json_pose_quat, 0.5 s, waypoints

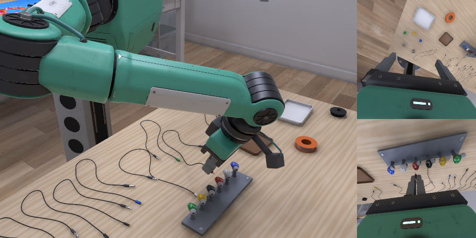R 460 -423 59, -40 15 -91, -34 -94 0, 4. L 501 -12 337, 0 0 -100, 0 -100 0, 110. Camera 572 -994 525, -26 81 -52, 95 31 0
{"right": {"position": [0.460, -0.423, 0.059], "rotation": [0.040, -0.961, 0.170, 0.213], "gripper": 0.004}, "left": {"position": [0.501, -0.012, 0.337], "rotation": [0.001, -1.000, 0.000, 0.001], "gripper": 0.110}}

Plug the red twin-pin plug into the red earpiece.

{"right": {"position": [0.460, -0.428, 0.059], "rotation": [0.039, -0.961, 0.169, 0.213], "gripper": 0.000}, "left": {"position": [0.501, -0.012, 0.336]}}
